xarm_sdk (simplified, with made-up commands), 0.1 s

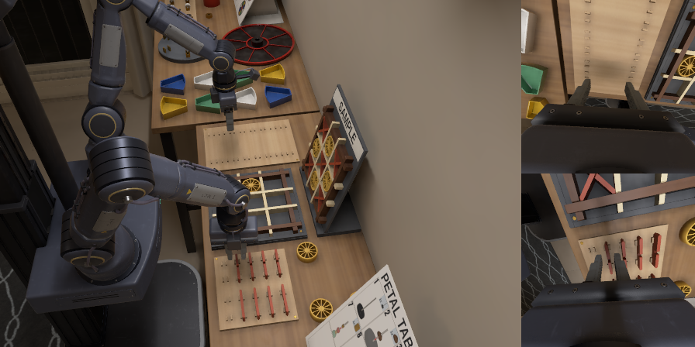R 376 -183 54, 0 0 -100, 100 -9 0, 22. L 401 274 112, 0 0 -100, 4 -100 0, 64. Base. Camera 372 -904 1073, 7 69 -72, 99 -13 -3
right.set_servo_cartesian([376.4, -182.8, 53.7, -180.0, -0.1, 84.9])
right.set_gripper_position(169)
left.set_servo_cartesian([401.3, 273.8, 111.7, -179.9, 0.1, 2.6])
left.set_gripper_position(493)
base.move(0.0, 0.0, 0.0)

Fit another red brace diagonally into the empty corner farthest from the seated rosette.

right.set_servo_cartesian([375.9, -197.9, 52.1, -179.9, -0.1, 89.9])
